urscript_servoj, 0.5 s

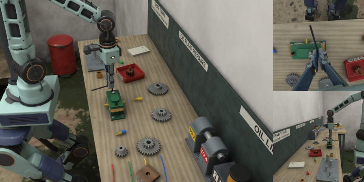R joints -39 -4 -42 126 -3 58 158, 356 -27 99, 0 0 -100, -35 94 0, 4. Torso joints 252. Base. Camera 387 -1051 814, 6 80 -60, 100 -8 0
servoj([-0.6724, -0.0716, -0.7262, 2.1924, -0.0551, 1.0072, 2.7564])
rq_move(247)
set_torso([0.252])
set_base([0.000, 0.000, 0.0000])

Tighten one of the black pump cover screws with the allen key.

servoj([-0.6777, -0.0939, -0.7220, 2.1687, -0.0702, 1.0476, 2.6498])
rq_move(255)
set_base([0.000, 0.000, 0.0001])
